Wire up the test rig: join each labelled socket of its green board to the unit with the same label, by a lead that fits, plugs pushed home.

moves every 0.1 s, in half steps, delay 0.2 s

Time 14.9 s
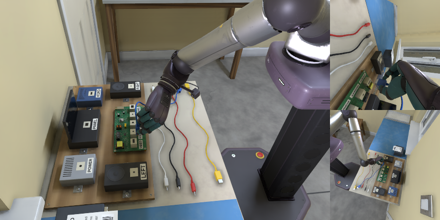C542 R486639382429570491510497401008t516530624i516560625m507545563r490543556l478542551e560540369

R497510501
hold
R502502501
hold
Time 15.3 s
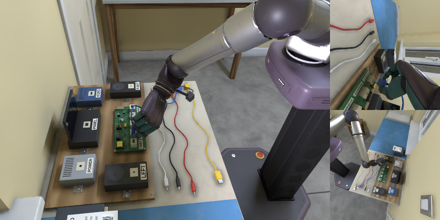C542 R483643382429570491511498401008t516530624i515561625m507545563r490543556l478542551e558544370

hold
hold
R502504501503498503500
R501508498504496506500
R501510496504496506500
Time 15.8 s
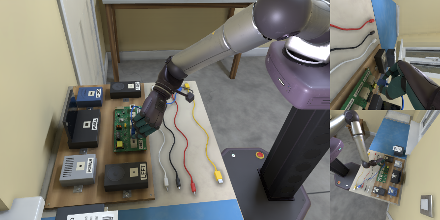C542 R483644382429570491511498401008t516530624i515561625m507545563r490543556l478542551e558544370

R501510498
R502508501
R501508503
R501510503
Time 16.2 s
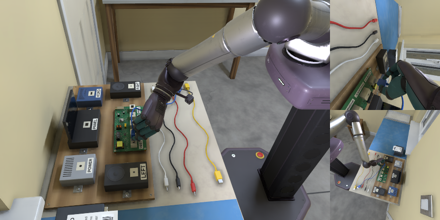C542 R483645381427568491513501401008t516530624i515561625m507545563r490543556l478542551e558545369

R501510503
R501510503t500510498i502489497
Rt501512497i502487496
Rt502514496i503485495
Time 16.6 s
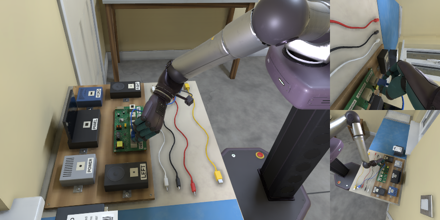C542 R483647381427568491513501401008t516531624i515561625m507545563r490543556l478542551e557547369

Rt503516495i503483494
Rt503519494i503481493
Rt504520493i504479491
R503504503t504524491i505475489
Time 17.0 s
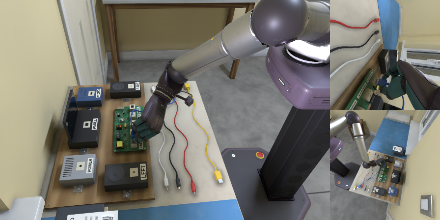C542 R483647381427568491513501401007t514531624i516561625m507545563r490543556l478542551e557547369

R505506504496500499500t504525490i504474488e496512501
R506508506494500498500t504525490i503474488
R504510506494500498500
R502510505494500498500
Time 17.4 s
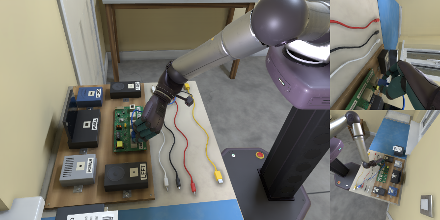C542 R484647381427568490513500401006t514532624i516560625m507545563r490543556l478542551e557547369

R501510504t505525490
R499510504496500499500
hold
hold
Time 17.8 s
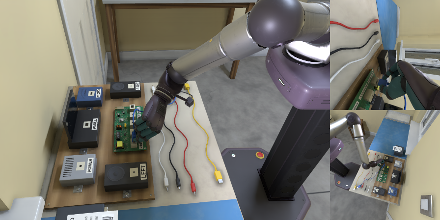C542 R484647382427568488513497401006t514532623i515561625m507545563r490543556l478542551e555548370

hold
R501512503498500499500
R501516504496500499500t507524491
R502520505494500498500
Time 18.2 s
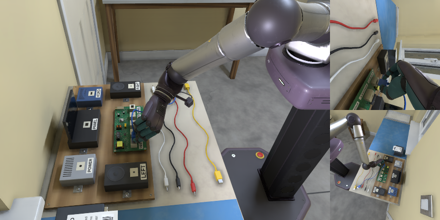C542 R484648382427567487513495401006t514532623i515561625m507545563r490543556l478542551e555549370

R502520505494500498500
R501520504
R501514504
hold
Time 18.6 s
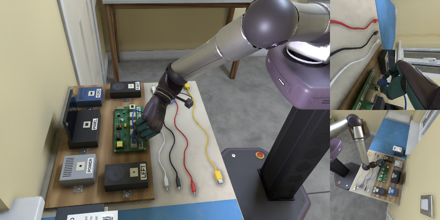C542 R484649382427567485513493401006t514532623i515561625m507545563r490543556l478542551e553550371

hold
R502506501507500498500
R501500498513500498500t509524491i505474489
R501494498515500499500
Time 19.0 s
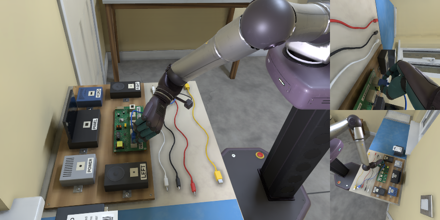C542 R484649382427567484513492401006t513532623i515561625m507545563r490543556l478542551e553550372

R501490498515500501500
R501490498
hold
Rt504526490
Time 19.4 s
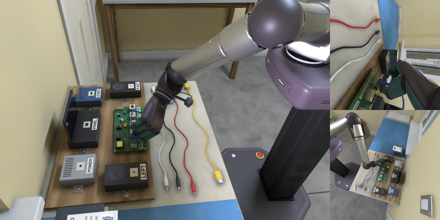C542 R483648382427568490514500401006t517532624i516560625m507545563r490543556l478542551e556549369

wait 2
R504498501t501514496i502487496
R504500501t500501500i500500501
Rt500498500i500502500
Rt501496500i500504500
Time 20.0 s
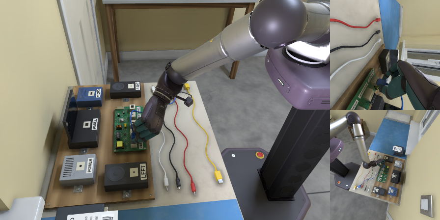C542 R483648382427568491513501401007t518531624i516560625m507545563r490543556l478542551e557548368

Rt500495500i500507499m500500502r500499502l500499501
Rt498495500m500497504r500498506l500500503
R501500503t497498500m500500505r500498506l500499503
Rm500500506r500498504l501498506
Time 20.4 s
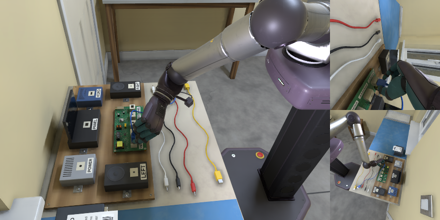C542 R483648381427568491513501401013t518527624i516564625m507545563r490542556l478541551e557548368

Rm500500506r500500504
Ri499501500m500499506l500500503
R509494503501500498500r500501503l500500502
R520490505503498497500r500500502
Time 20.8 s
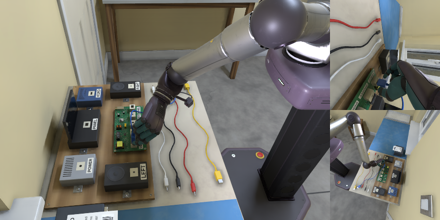C542 R483648381427568491513501401017t515524624i516569625m507544570r490540562l479539557e557548368

R536480512507496492500
R550472521511492487500
R561464538519486477500e525462494
R567462551524478466500e525462496
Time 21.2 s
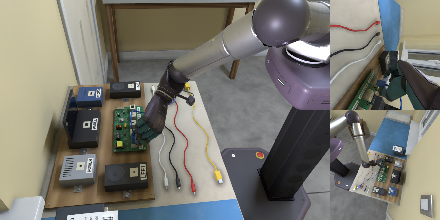C542 R486647382428569491514502401017t515525624i515570625m507543574r490540566l478539559e558546368

R564466567532472456500e515474499
R557474581539470448500
R544486592542468445500
R537498600546466442500
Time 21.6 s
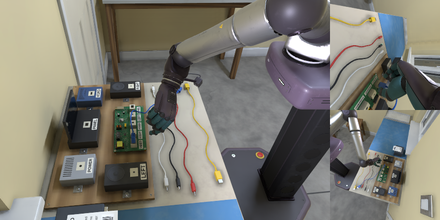C542 R497642389441581493526511404017t515525624i515570625m507543574r490540566l478539559e562540367

R531510606546466442500
R527516607546466442500e450574516
R526522608546466442500e450588516
R525524606546466442500
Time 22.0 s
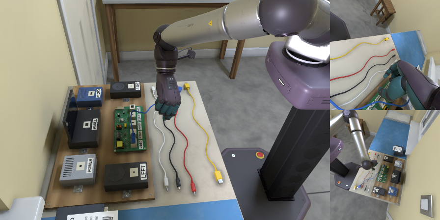C542 R504641405470595507549522416017t515525624i515570625m507543574r490540566l478539559e558543369

R525526606546466442500
R525526604545466444500
R525528604545466444500
R525528600544466446500
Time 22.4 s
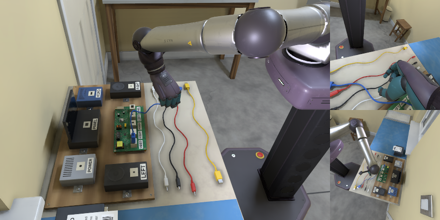C542 R510645423498596529572521434017t515525624i515570625m507543574r490540566l478539559e550558372

R524526591540470451500
R522524577534474457500
R518518559526480469500
R513512541518486479500
